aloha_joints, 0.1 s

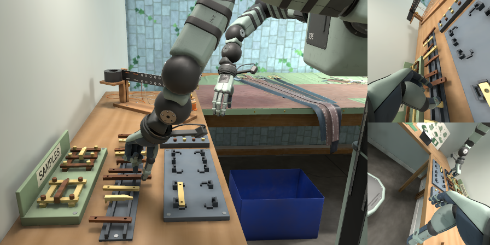R joints 105 77 46 131 31 1 -115, 328 -209 67, -1 0 -100, 36 93 0, 81, tips 13 -10 103, 18 89 104, 3 90 105, -11 90 102. L joints 107 -7 -30 89 -52 17 -49, 555 208 48, 17 11 -98, -61 79 -1, 15, tips 12 -20 104, 13 -59 106, 5 -37 62, -9 -34 55. Torso joints 816. Base. Camera 440 859 399, 3 -94 -34, -100 -3 1
[1.859, -0.117, -0.530, 1.559, -0.908, 0.304, -0.850, 0.19, 0.012, -0.020, 0.104, 0.013, -0.059, 0.106, 0.005, -0.037, 0.062, -0.009, -0.034, 0.055, 1.825, 1.348, 0.805, 2.290, 0.533, 0.021, -2.014, 1.00, 0.013, -0.010, 0.103, 0.018, 0.089, 0.104, 0.003, 0.090, 0.105, -0.011, 0.090, 0.102, 0.816, 0.000, 0.000, 0.000]

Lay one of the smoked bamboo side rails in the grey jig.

[1.807, -0.078, -0.550, 1.391, -0.988, 0.184, -0.910, 0.19, 0.013, -0.020, 0.104, 0.013, -0.059, 0.106, 0.005, -0.037, 0.062, -0.009, -0.034, 0.055, 1.825, 1.348, 0.805, 2.289, 0.533, 0.020, -2.015, 1.00, 0.013, -0.010, 0.103, 0.018, 0.089, 0.104, 0.003, 0.090, 0.105, -0.011, 0.090, 0.102, 0.816, 0.000, 0.000, 0.000]
